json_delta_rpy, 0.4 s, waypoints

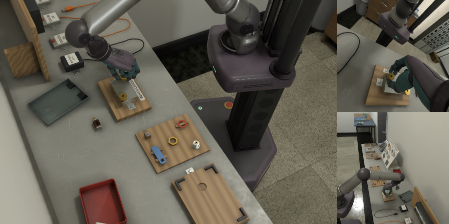R 483 138 62, 0 0 -100, -100 -4 0, 19, tips 15 30 124, 23 63 125, 6 64 124, -10 40 65, -22 39 58. Base. Camera 526 983 1013, -14 -58 -80, -99 16 6

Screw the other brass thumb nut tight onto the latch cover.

{"arm": {"position": {"x": -0.6, "y": -0.3, "z": -0.1}, "rotation": {"roll": -0.3, "pitch": 0.0, "yaw": -21.9}, "grip": 0.03, "thumb": {"thumb_x": 1.0, "thumb_y": 8.0, "thumb_z": -2.0}, "index": {"index_x": 0.0, "index_y": -4.0, "index_z": -1.0}, "middle": {"middle_x": 0.0, "middle_y": -3.0, "middle_z": -1.0}, "ring": {"ring_x": 0.0, "ring_y": 0.0, "ring_z": -4.3}, "little": {"little_x": 1.6, "little_y": 0.0, "little_z": -3.8}}}
